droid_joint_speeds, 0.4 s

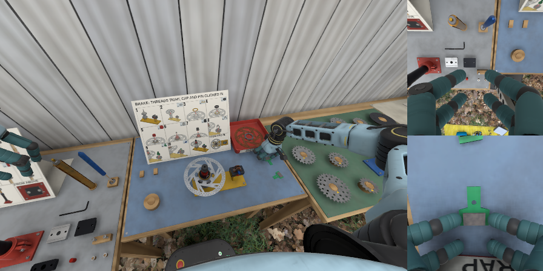R joints 79 65 -111 85 -92 58 107, 453 -407 756, 0 0 -100, -8 100 0, 27, tips 19 -22 108, 19 21 108, -19 21 108, -19 -21 108. L joints 148 80 -124 117 -72 106 -53, 368 352 1098, 0 0 -100, 0 -100 0, 24, tips 19 20 131, 19 -20 131, -19 -20 131, -19 20 131. Torso joints 687. Base. Camera 127 -15 1385, 64 -14 -75, -21 -98 0

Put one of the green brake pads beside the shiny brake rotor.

[0.00, 0.00, 0.00, -0.01, 0.00, 0.00, 0.00, 0.82, 0.000, 0.008, 0.001, 0.000, -0.006, 0.002, 0.000, -0.007, -0.001, 0.000, 0.007, -0.001, 0.00, 0.00, 0.00, 0.00, 0.00, 0.00, 0.00, 0.79, 0.000, 0.000, 0.000, 0.000, 0.000, 0.000, 0.000, 0.000, 0.000, 0.000, 0.000, 0.000, -0.001, 0.000, 0.000, 0.000]
